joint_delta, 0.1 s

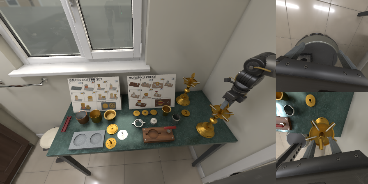R joints 113 72 -129 83 -73 9 -90, 436 -625 1098, 0 0 -100, 19 -98 0, 44. L joints -17 10 -28 26 1 0 -73, 16 311 522, 11 -2 -99, 97 -21 11, 110. Torso joints 922. Base. Camera 131 -18 1623, 71 -16 -69, -22 -98 0

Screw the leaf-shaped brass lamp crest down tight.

R494501509499497498557471 B500500500
